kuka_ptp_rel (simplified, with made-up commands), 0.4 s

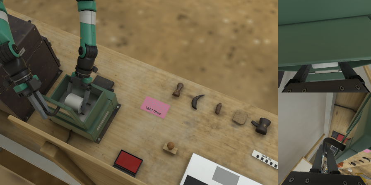R joints -28 45 39 12 -40 -56, 549 133 344, 55 45 -70, -83 33 -45, 12. L joints 6 6 58 -138 29 121, 413 165 150, 65 -26 -72, 37 93 0, 70. Torso joints 623. Base. Camera 914 543 1277, -45 -9 -89, -10 99 -4

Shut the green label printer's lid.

R: PTP_REL {A1 -0.16, A2 -0.36, A3 0.79, A4 -0.27, A5 -0.38, A6 0.38}
R: GRIP(0.3)
L: PTP_REL {A1 -0.06, A2 -0.06, A3 0.27, A4 -0.41, A5 0.14, A6 0.46}
L: GRIP(80.0)
